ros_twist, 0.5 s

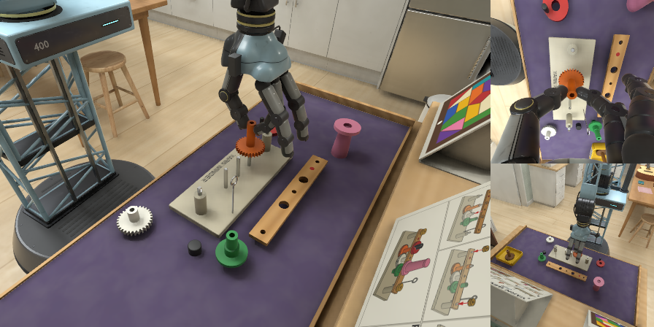R 701 0 935, 2 1 -100, 100 -8 2, 11, tips 0 -19 175, 30 95 176, 0 15 177, -30 95 176. Camera 934 -464 1277, -35 67 -65, 87 49 4

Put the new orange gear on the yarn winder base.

twist: {linear: {x: 0.000, y: 0.001, z: -0.081}, angular: {x: 0.00, y: 0.00, z: 0.00}}
gripper: {position: 0.000}
thumb: {thumb_x: 0.000, thumb_y: -0.003, thumb_z: 0.003}
index: {index_x: 0.000, index_y: 0.000, index_z: 0.000}
middle: {middle_x: 0.000, middle_y: 0.009, middle_z: 0.004}
ring: {ring_x: 0.000, ring_y: 0.000, ring_z: 0.000}
